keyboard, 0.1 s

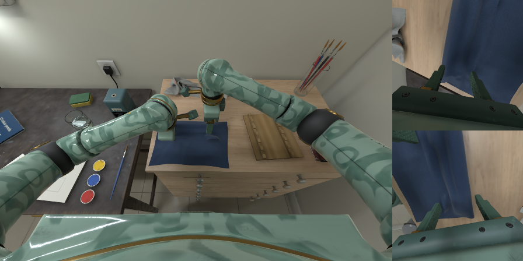R 48 457 326, 0 100 -1, 1 1 100, 78. L -91 473 304, 0 92 38, -1 38 -92, 56. Base. Head 0 58. Camera 1339, 0 85 53, 100 0 0

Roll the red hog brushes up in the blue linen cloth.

R> f1 w1 x5 L> d1 r1 w6 k4 z7
